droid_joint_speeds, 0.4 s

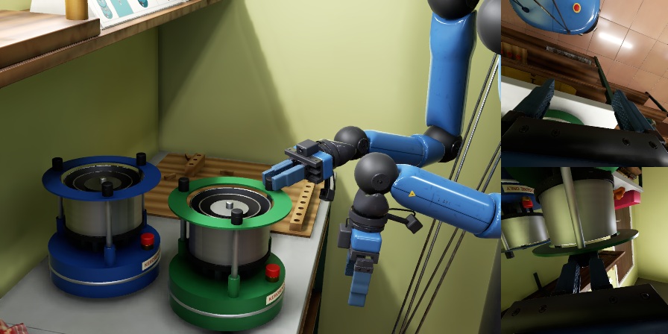R joints -39 -13 119 8 -26 -8, 449 102 243, 72 67 -18, -68 74 0, 20. L joints 6 -25 135 0 -106 -6, 281 235 100, 6 0 -100, 0 100 0, 94. Torso joints 731. Base. Camera 429 1271 719, 5 -93 -36, -100 -8 5

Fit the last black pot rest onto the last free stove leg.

[0.00, 0.00, 0.00, 0.00, 0.00, 0.00, 0.66, 0.00, 0.00, 0.00, 0.00, 0.00, 0.00, 0.00, 0.000, 0.000, 0.000, 0.000]
